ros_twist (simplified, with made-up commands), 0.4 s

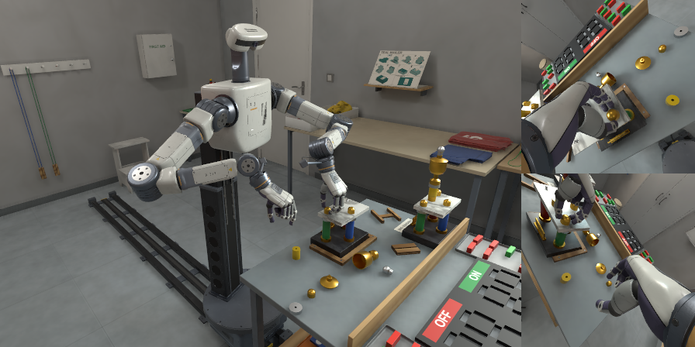R 401 -299 202, 0 0 -100, 96 26 0, 32, tips 15 14 125, 15 79 126, 7 44 74, -10 40 66, -21 39 59. L 484 -94 173, -20 6 -98, -92 33 21, 26, tips 15 -26 124, 24 -67 125, 6 -67 125, -10 -40 66, -22 -39 59. Base. Camera 870 -1145 775, -50 78 -38, 85 53 -3

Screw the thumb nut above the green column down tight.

right_twist: {linear: {x: 0.000, y: 0.000, z: 0.000}, angular: {x: 0.00, y: 0.00, z: 0.00}}
right_gripper: {position: 0.032}
right_thumb: {thumb_x: 0.000, thumb_y: 0.000, thumb_z: 0.000}
right_index: {index_x: 0.000, index_y: 0.000, index_z: 0.000}
right_middle: {middle_x: 0.000, middle_y: 0.000, middle_z: 0.000}
right_ring: {ring_x: 0.000, ring_y: 0.000, ring_z: 0.000}
right_little: {little_x: 0.000, little_y: 0.000, little_z: 0.000}
left_twist: {linear: {x: -0.001, y: 0.000, z: -0.004}, angular: {x: 0.01, y: 0.00, z: -0.17}}
left_gripper: {position: 0.019}
left_thumb: {thumb_x: 0.002, thumb_y: 0.002, thumb_z: 0.000}
left_index: {index_x: 0.000, index_y: 0.011, index_z: 0.000}
left_middle: {middle_x: 0.000, middle_y: 0.015, middle_z: 0.000}
left_ring: {ring_x: 0.000, ring_y: 0.000, ring_z: 0.000}
left_little: {little_x: 0.000, little_y: 0.000, little_z: 0.000}
cmd_vel: {linear: {x: 0.000, y: 0.000}, angular: {z: 0.000}}
